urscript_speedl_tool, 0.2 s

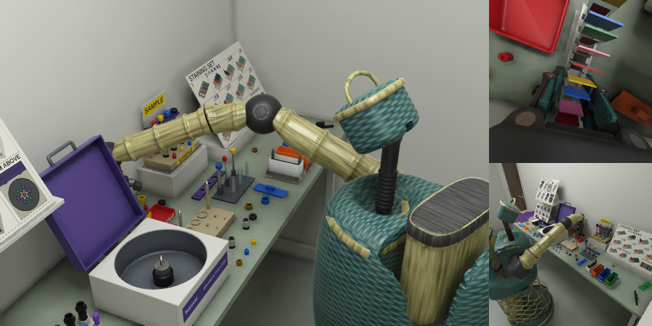R -409 1094 1476, 7 100 -6, -37 -3 -93, 34. Base. Camera 1922, -1 52 86, 100 2 0

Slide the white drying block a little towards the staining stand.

speedl(in_tool([0.001, -0.002, 0.001, 0.00, 0.01, -0.02]), a=5)
rq_move(157)
set_base([0.000, 0.000, 0.00])
